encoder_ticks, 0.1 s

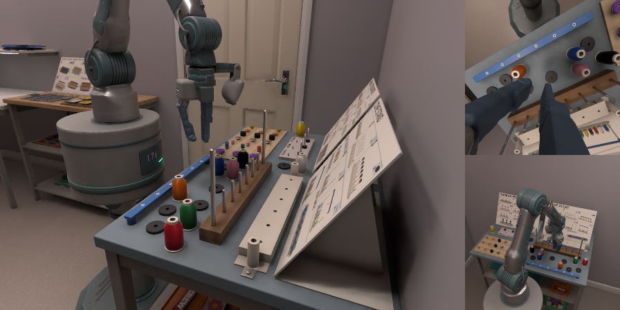R joints 23 19 123 0 39 26, 429 -169 162, -1 0 -100, 76 65 -1, 20. Torso joints 236. Base. Camera 716 -834 395, -27 89 -37, 95 30 1
2308,2268,3443,2045,2487,2349,20,236,0,0,2048

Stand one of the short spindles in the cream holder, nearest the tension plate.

2240,2298,3395,2055,2504,2483,20,236,0,0,2048
